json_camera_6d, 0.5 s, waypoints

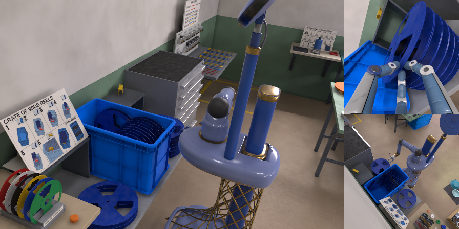R 75 125 2165, -93 -8 36, 8 91 40, 11, tips 0 -13 147, 11 6 147, -13 8 147. Base. Camera 1293, 10 -88 -47
{"arm": {"position": [0.075, 0.125, 2.165], "rotation": [0.364, -0.400, 0.841, 0.077, 0.913, 0.401], "gripper": 0.011, "thumb": [0.000, -0.013, 0.147], "index": [0.011, 0.006, 0.147], "middle": [-0.013, 0.008, 0.147]}, "base": [0.000, 0.000, 0.000]}

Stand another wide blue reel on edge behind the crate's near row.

{"arm": {"position": [0.072, 0.124, 2.165], "rotation": [0.364, -0.400, 0.841, 0.078, 0.913, 0.401], "gripper": 0.000, "thumb": [0.000, -0.011, 0.147], "index": [0.004, 0.003, 0.146], "middle": [-0.006, 0.003, 0.147]}, "base": [0.000, 0.000, 0.000]}
